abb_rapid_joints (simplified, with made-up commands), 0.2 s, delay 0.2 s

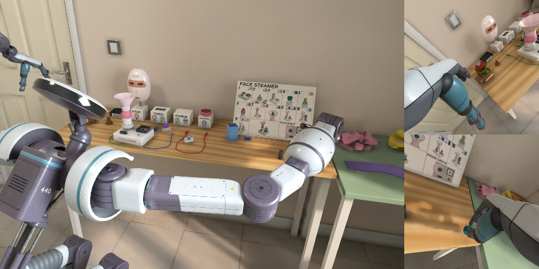R joints 131 73 -68 62 82 -67 -3, 846 -789 57, 6 -1 -100, 98 -17 6, 0, tips 21 45 153, 24 74 154, 9 54 86. L joints -33 80 132 117 102 -105 20, 447 556 275, 0 0 -100, -100 0 0, 119, tips 21 14 152, 30 -130 154, 6 -130 154. Torso joints 144. Base. Camera -417 -834 722, 79 41 -44, 47 -88 3
T_ROB_R: MoveAbsJ [130.9,72.9,-67.8,61.7,82.0,-66.6,-3.3], v10, fine, tool0;
T_ROB_R: g_MoveTo 0.0;
T_ROB_R: Set_thumb [21.3,45.4,152.6];
T_ROB_R: Set_index [24.1,74.2,154.0];
T_ROB_R: Set_middle [8.7,54.2,86.5];
T_ROB_L: MoveAbsJ [-33.2,79.9,132.2,116.6,102.4,-104.9,19.7], v10, fine, tool0;
T_ROB_L: g_MoveTo 119.0;
T_ROB_L: Set_thumb [21.4,13.5,151.9];
T_ROB_L: Set_index [29.9,-129.6,153.6];
T_ROB_L: Set_middle [5.8,-130.1,154.5];
Set_torso [144.3];
Set_base [0.0,0.0,0.0];

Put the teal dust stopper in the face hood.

T_ROB_R: MoveAbsJ [135.5,74.3,-68.8,69.6,82.3,-71.3,-0.7], v300, fine, tool0;
T_ROB_R: g_MoveTo 0.1;
T_ROB_R: Set_thumb [22.5,57.1,149.0];
T_ROB_R: Set_index [25.0,64.2,150.9];
T_ROB_R: Set_middle [8.8,54.3,79.9];
Set_base [-0.1,-0.1,0.0];
